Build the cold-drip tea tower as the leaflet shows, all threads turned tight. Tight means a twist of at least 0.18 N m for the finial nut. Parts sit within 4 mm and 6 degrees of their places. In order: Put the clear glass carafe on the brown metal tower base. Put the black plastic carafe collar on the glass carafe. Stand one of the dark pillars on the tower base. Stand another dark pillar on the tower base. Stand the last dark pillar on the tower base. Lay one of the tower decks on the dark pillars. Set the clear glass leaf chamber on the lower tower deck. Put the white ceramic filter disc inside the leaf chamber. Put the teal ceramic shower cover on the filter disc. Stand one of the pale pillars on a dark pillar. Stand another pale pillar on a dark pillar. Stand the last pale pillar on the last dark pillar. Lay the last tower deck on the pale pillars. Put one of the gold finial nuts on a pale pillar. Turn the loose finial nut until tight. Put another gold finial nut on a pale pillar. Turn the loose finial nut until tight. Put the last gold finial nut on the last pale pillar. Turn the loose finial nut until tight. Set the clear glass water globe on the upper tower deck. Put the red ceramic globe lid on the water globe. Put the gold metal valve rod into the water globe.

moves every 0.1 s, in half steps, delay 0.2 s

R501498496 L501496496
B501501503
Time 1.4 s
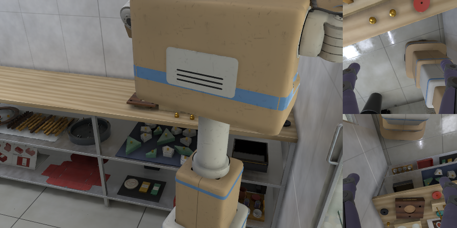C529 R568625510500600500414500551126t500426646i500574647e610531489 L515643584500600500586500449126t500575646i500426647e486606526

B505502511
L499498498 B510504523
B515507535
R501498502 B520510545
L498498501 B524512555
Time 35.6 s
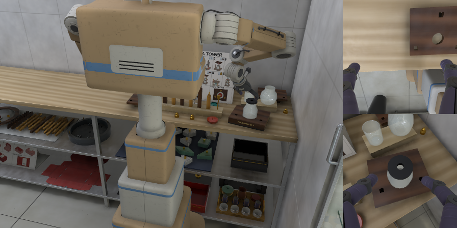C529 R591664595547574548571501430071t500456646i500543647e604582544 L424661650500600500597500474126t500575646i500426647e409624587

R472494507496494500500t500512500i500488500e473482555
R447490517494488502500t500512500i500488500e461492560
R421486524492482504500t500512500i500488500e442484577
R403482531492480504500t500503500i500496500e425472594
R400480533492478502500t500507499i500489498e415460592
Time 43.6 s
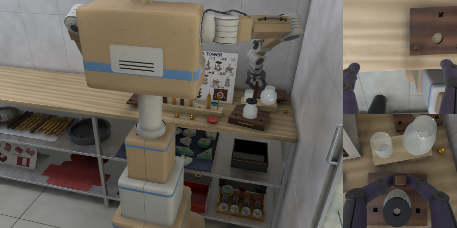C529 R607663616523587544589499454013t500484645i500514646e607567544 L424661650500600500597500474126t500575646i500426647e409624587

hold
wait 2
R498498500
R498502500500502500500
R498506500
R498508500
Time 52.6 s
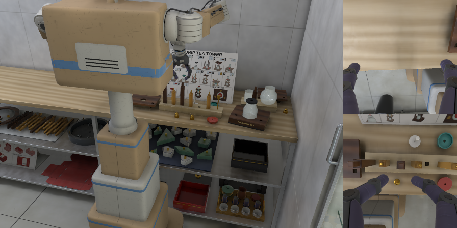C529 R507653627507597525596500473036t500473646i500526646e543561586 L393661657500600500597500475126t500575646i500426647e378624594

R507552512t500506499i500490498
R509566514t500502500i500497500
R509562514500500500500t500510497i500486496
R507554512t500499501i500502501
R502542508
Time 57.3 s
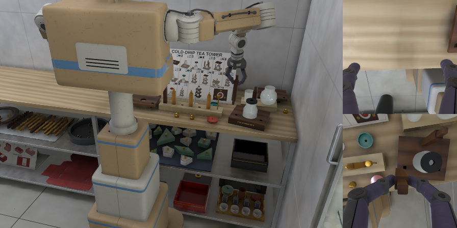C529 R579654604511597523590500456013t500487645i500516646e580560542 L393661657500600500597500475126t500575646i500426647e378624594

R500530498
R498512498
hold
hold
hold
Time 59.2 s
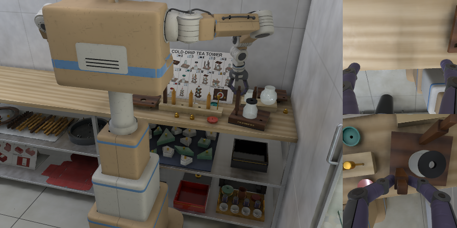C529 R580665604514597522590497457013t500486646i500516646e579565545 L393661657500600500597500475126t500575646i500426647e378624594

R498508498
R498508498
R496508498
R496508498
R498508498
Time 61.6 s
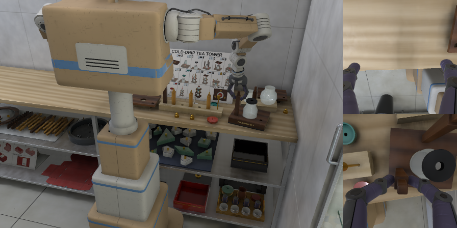C529 R581672604514597522590497457022t500481646i500520646e578568547 L393661657500600500597500475126t500575646i500426647e378624594

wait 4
R498496498
hold
R498490496
R494470492
R489448486
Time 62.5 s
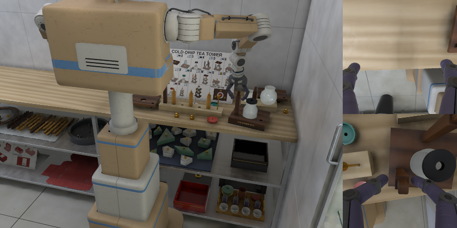C529 R580671604514597522590497457036t500473646i500526646e578568546 L393661657500600500597500475126t500575646i500426647e378624594

R489432484
R487428485
R484438493500498500500
R474454501
R447472516498498500500
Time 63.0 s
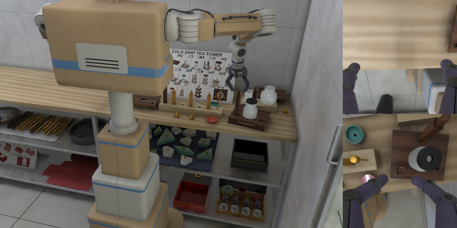C529 R578656601514596523591497458036t500473646i500526646e581561539 L393661657500600500597500475126t500575646i500426647e378624594

R419490526498496502500
R397496535500494502500
R391498535500494500500e464496584
R387498535500496500500e454496590
R390496537500496502500e448498586
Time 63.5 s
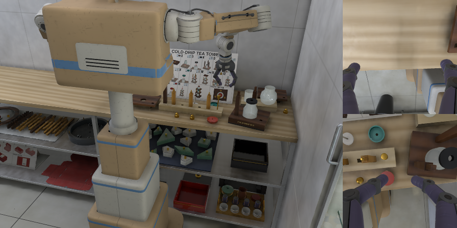C529 R558653608512597523592497461036t500473646i500526646e576560553 L393661657500600500597500475126t500575646i500426647e378624594

R388496537500494502500e440502587
R390496537500494502500e434504583
R389498535500494502500e426502579
R391498535502496502500
R389496535502494502500
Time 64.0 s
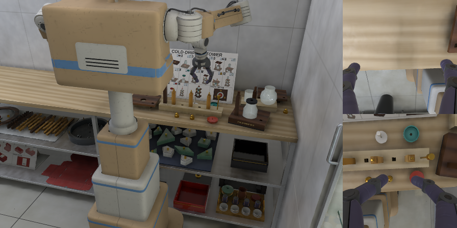C529 R529654618511597523594498465036t500473646i500526646e560560575 L393661657500600500597500475126t500575646i500426647e378624594

R390496537
R391496535500494502500
R391498535
R395496535502494502500
R403496530
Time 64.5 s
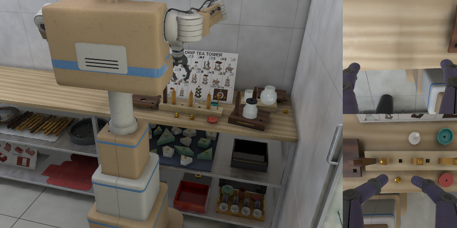C529 R500653628508597524595499470036t500473646i500526646e536561589 L393661657500600500597500475126t500575646i500426647e378624594

R429498521502496500500
R453498514
R478496507
R496496500
hold
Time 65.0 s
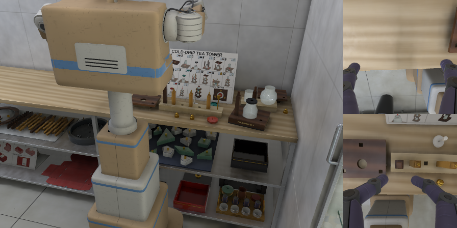C529 R483653634508597525596499472036t500473646i500526646e520563594 L392661657500600500597500475126t500575646i500426647e378624594

hold
hold
hold
R504498496
R506498496
hold
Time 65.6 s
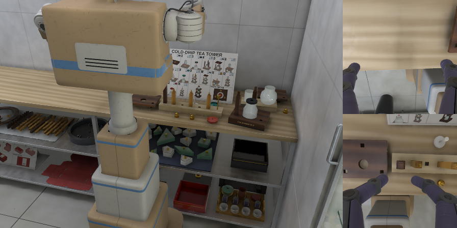C529 R483653634508597525596500472036t500473646i500526646e520563594 L392661657500600500597500475126t500575646i500426647e378624594

hold
hold
R504524504500500502500t500502499i500497499
R507550512t500511497i500484495
R507562516t500505499i500493498
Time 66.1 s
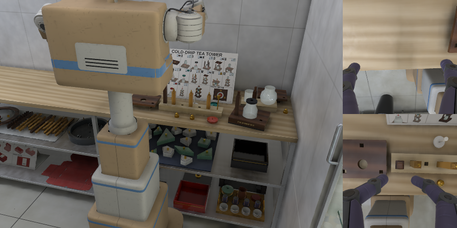C529 R484655634507597525596500472035t500473646i500526646e521564594 L392661657500600500597500475126t500575646i500426647e378624594

R507560516t500513496i500481494
R507554512t500496502i500507503
R504540508
R502528500t500492503i500513505
Rt500497501i500506502
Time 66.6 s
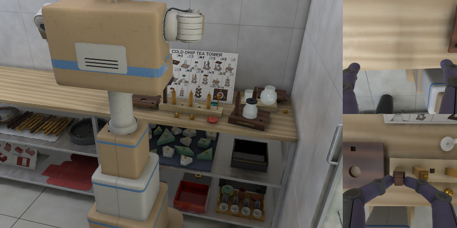C529 R485670638507597524596500472023t500479645i500519645e517574593 L392661657500600500597500475126t500575646i500426647e378624594

Ri500502500
hold
R502496498
hold
hold
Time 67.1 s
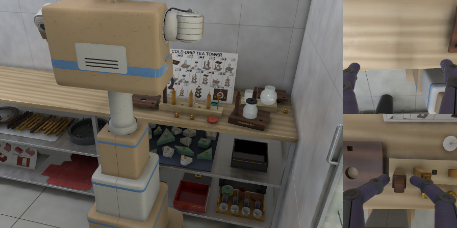C529 R485671639507597525596500472031t500475646i500524646e517575593 L392661657500600500597500475126t500575646i500426647e378624594

hold
hold
hold
hold
hold
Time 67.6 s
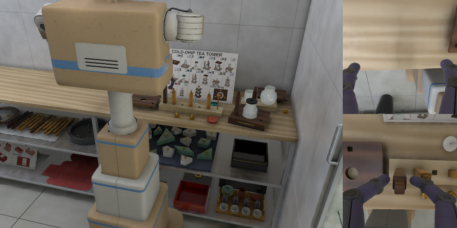C529 R485671639507597525596500472032t500475646i500524646e517575593 L392661657500600500597500475126t500575646i500426647e378624594

hold
Rt500505500i500496500
hold
Rt500505500i500496500
Rt500505500i500496500
Rt500505500i500496500
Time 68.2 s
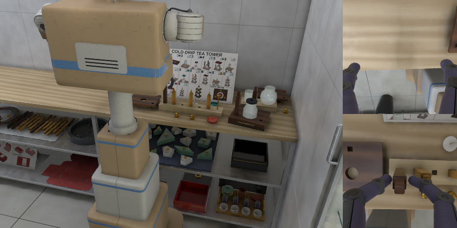C529 R485671639507597525596500472023t500480646i500520646e517575593 L392661657500600500597500475126t500575646i500426647e378624594

Rt500505500i500496500
Rt500505500i500496500
Rt500509496i500487495
Rt500518491i500473487
Rt500525486i500462478
R502486496i500464479
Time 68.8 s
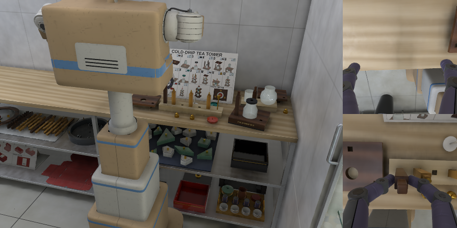C529 R485671639507597525596500472015t500486646i500517646e517575593 L392661657500600500597500475126t500575646i500426647e378624594

R500464496t500524487i500463479
R500446496
R502438496
R502434498500502500500
R502432498500508500500
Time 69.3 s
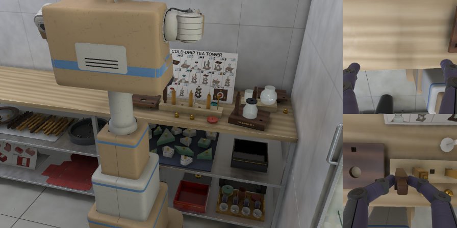C529 R485664639507597525596501472013t500487645i500516646e519569594 L392661657500600500597500475126t500575646i500426647e378624594

R502424496498514500500
R502406496498520500500e488436501
R510394498500528500500e490412494
R526392499500534500500e491398486
R556410497498536500500e507408480
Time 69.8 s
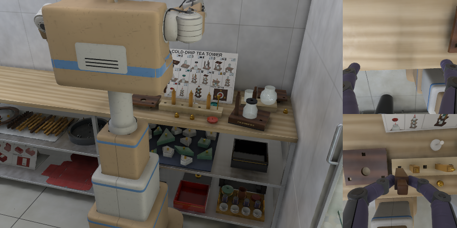C529 R486643639509597524592501461013t500487645i500516646e519553593 L392661657500600500597500475126t500575646i500426647e378624594

R586436498498534500500e531436479
R608470497500532500500e551472482
R614488499500530500500
R616496499500530500500
R616498497500528498500
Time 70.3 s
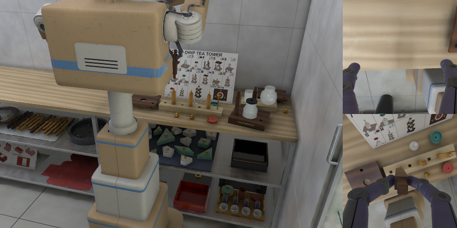C529 R505627639516597520576501435013t500487645i500516646e529538588 L392661657500600500597500475126t500575646i500426647e378624594

R614498497500528498500
R616498497500528498500
R618498495500530500500
R614498489500528500500
R609496479500528500500
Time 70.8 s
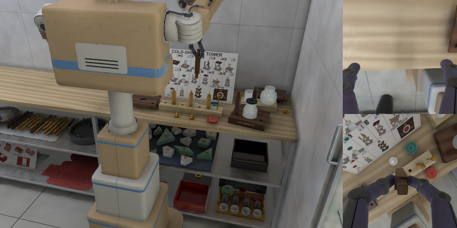C529 R535627639521597515557501418013t500487645i500516646e544540582 L393661657500600500597500475126t500575646i500426647e378624594

R609496467500530498500
R606496455500530498500
R602498443500530498500
R593498432500530498500
R587498424500530498500
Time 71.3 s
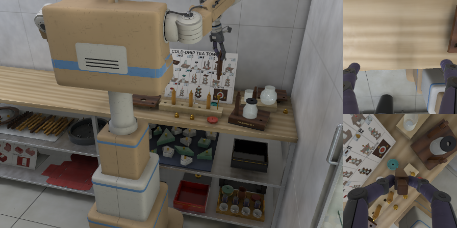C529 R564627632523597509534500406013t500487645i500516646e556542574 L393661657500600500597500475126t500575646i500426647e378624594

R580496420500528500500
R580496418500528500500e544502446
R580498416500530500500e538500446
R578496420500528498500
R578500420500528498500
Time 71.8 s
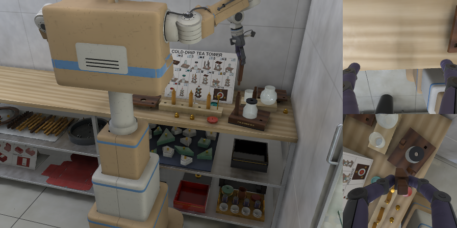C529 R587628612525597502508501400013t500487645i500516646e570542558 L393661657500600500597500475126t500575646i500426647e378624594

R578506420500530498500
R571526427498534500500
R555556441498536500500
R534584462500534498500
R515600481500530498500
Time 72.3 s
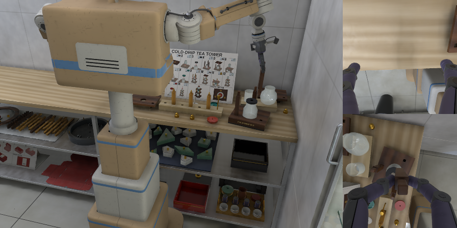C529 R608632592524597495480500402013t500487645i500516646e576548548 L393661657500600500597500475126t500575646i500426647e378624594

R502600494500526498500e494568536
R496590498500520498500e488570537
R496572498502512500500e489560525
R496552498502506500500e489544517
R496532498
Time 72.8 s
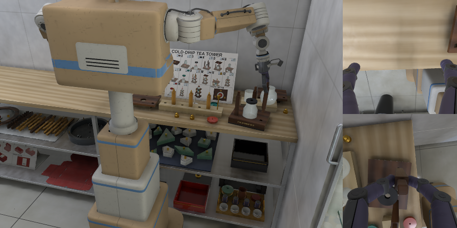C529 R611657589523597488457499410013t500487645i500516646e575564554 L393661657500600500597500475126t500575646i500426647e378624594

R496512498
hold
hold
hold
hold
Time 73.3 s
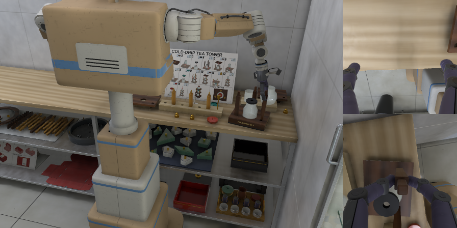C529 R611664589523597489456500410013t500487645i500516646e574567555 L393661657500600500597500475126t500575646i500426647e378624594

R494494498
R492494498
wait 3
R498496498
R498500500496500500500
R498504502496500502500
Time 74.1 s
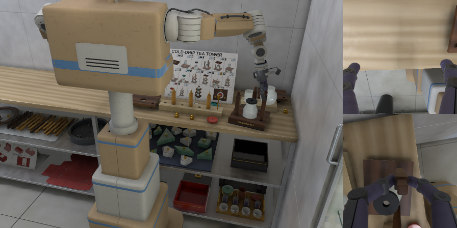C529 R611664589523597489456500410013t500487645i500516646e574567555 L393661657500600500597500475126t500575646i500426647e378624594

R498506502
R496508500500500500500
R498508496
R498508496
R496508496
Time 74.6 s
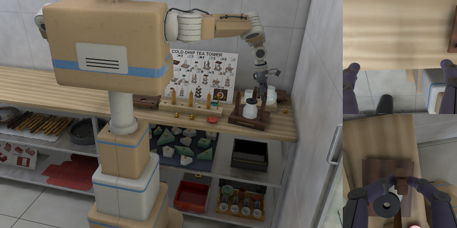C529 R611666590522597487456498410013t500487645i500516646e572569559 L393661657500600500597500475126t500575646i500426647e378624594

R496506498
R496508498
R496508498
R496508498
R498506496
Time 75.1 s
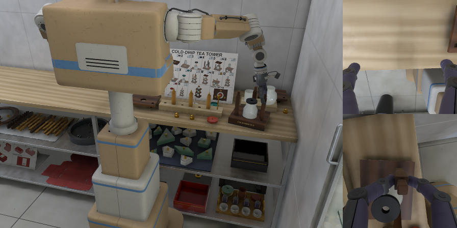C529 R611670590522597487456498410013t500487645i500516646e571572560 L393661657500600500597500475126t500575646i500426647e378624594

R498506496
R496506498
R496506498
hold
R496496496t500523488i500463478
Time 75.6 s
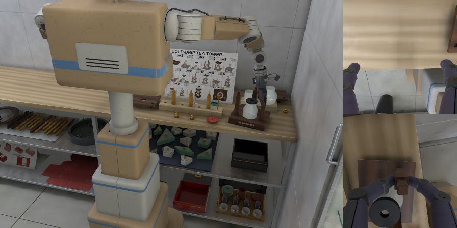C529 R611672590522597487455498410013t500487645i500517646e570574561 L393661657500600500597500475126t500575646i500426647e378624594

hold
R498496498
hold
hold
hold
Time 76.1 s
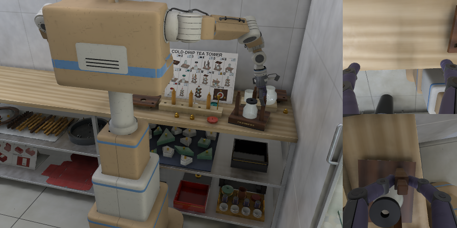C529 R611672590522597487456498410013t500487645i500516646e570574561 L393661657500600500597500475126t500575646i500426647e378624594

Rt500515494i500476489 L470500493502488500500t500491500i500510500e509506488
Rt500503499i500495499 L437504487504474502500t500488500i500512500e501514476
Rt500498500i500501500 L409504480506460504500t500489500i500511500
R496496496t500497500i500504500 L395502477508454506500t500492500i500511500
Rt500491500i500507500 L387504475508450506500t500493500i500511500
R498494496t500490500i500508500 L385506475508450506500t500494500i500511500
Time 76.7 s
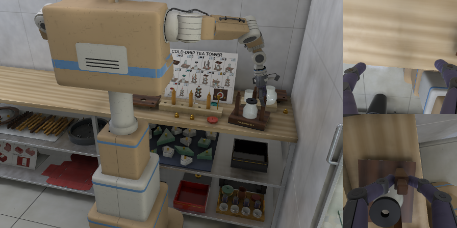C529 R611672590522597487456498410017t500484646i500518646e570573560 L379662655498600503600502496108t500563646i500438647e374628588

R494476500t500492500i500504500 L383506475508450506500t500494500i500509500
R488456503t500497500 L387504477508450506500t500494500i500504500
R482440505 L387504477508450506500t500493500i500503500
R476436503 L387506477506450506500t500501500i500506500
R462450496500500502500 L389506477506452506500t500489500i500525497
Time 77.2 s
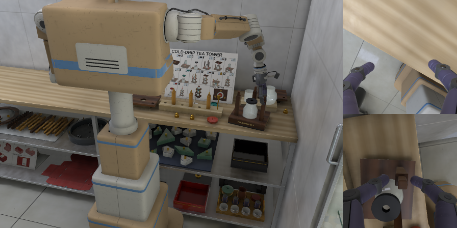C529 R610666590522597487456498410033t500475646i500525646e572568558 L350664649491599508591505540086t500553646i500451647e361630580

R445470482500500504500 L395504477506454506500t500498500i500501500
R429490469502500506500 L419502482506464504500t500497499i500495500
R414502462504502508500 L443502487504474504500
R406508458504502508500 L472500493
R402508456502500508500 L490498496500496502500
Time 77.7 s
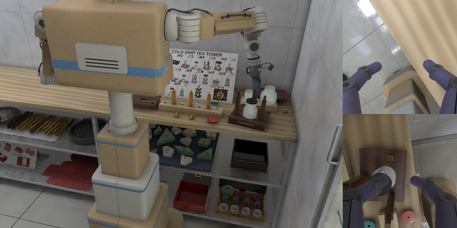C529 R596658587520597489456499410033t500475646i500525646e578563548 L324665644485598509569504572075t500547646i500456647e353629577

R404508456502500508500
R402508456502500510500
R408508458502500510500e504500490
R416508462502500508500e500502500
R433506469502502506500
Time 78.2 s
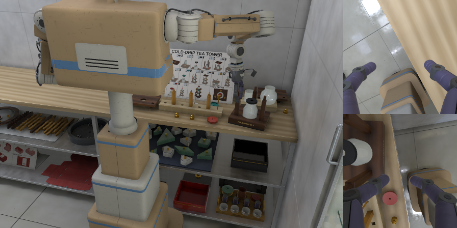C529 R571660576514599492456499410033t500475646i500525646e580564541 L322665643483598509566505575078t500548646i500453647e352628577

R453504478502500506500
R475500489500500504500
R492498494 L500498498
hold
hold
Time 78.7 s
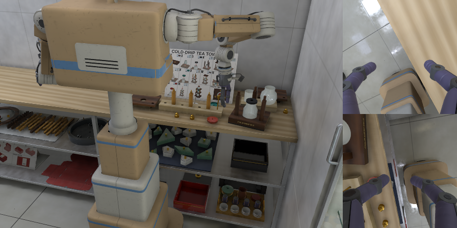C529 R558662571510599494456499410033t500475646i500525646e580565541 L322665643483598509566505575078t500548646i500453647e352629577

hold
hold
R500498498
R502500498 L498496496
hold
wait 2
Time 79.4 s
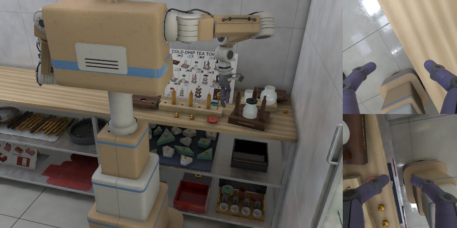C529 R559662571510599493455498410033t500475646i500525646e580565541 L322665643483598509566505575078t500548646i500453647e352629577

B500499497
B499495488
B498489474
B497482460
B497477447
B496473436
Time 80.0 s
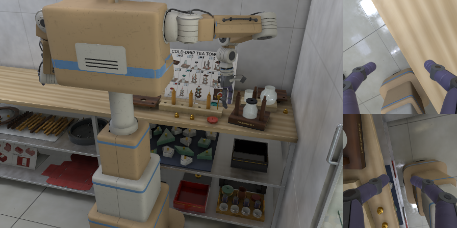C529 R563662564510599493451498413033t500475646i500525646e584565529 L329666648484598509570504571078t500548646i500453647e359629581

B494470428
B494468425
B494468425
B494469428
B494470431
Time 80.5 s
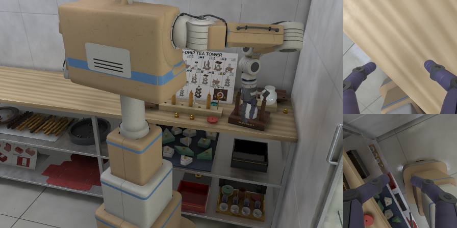C529 R580662526508599491431498427033t500475646i500525646e592565486 L374665664486598513585505552078t500548646i500453647e387629593

B496474440
B497480452
B498486467
B499492482
B500497491
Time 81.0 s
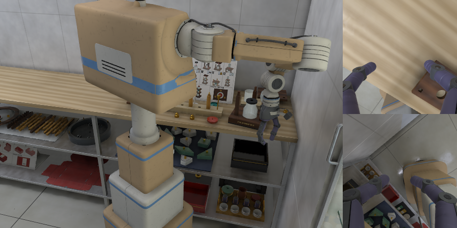C529 R588663489505599490417498444033t500475646i500525646e591565451 L416665669489598516594505533078t500548646i500453647e411628597

B503496486
B508492473
B513487458
B516484445
B518480434
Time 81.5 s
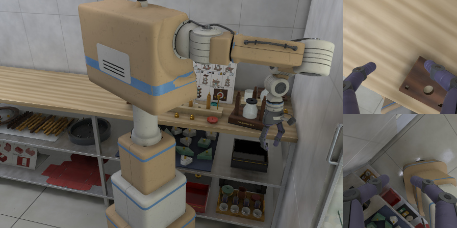C529 R588662480505599489413499450033t500475646i500525646e590565441 L430666671491598516597504526078t500548646i500453647e423628600

B519478429
B520477424
B519478427
B519478430
B518480436
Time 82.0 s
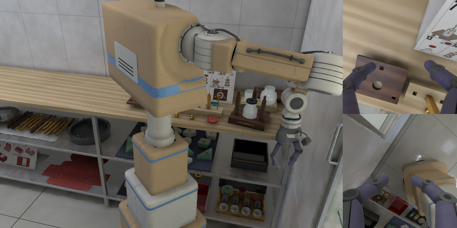C529 R591662449502599488404498473033t500475646i500525646e581565410 L485665673495598518600505501078t500548646i500453647e460629607

B515484446
B511488460
B507492473
B504496487
B504500490
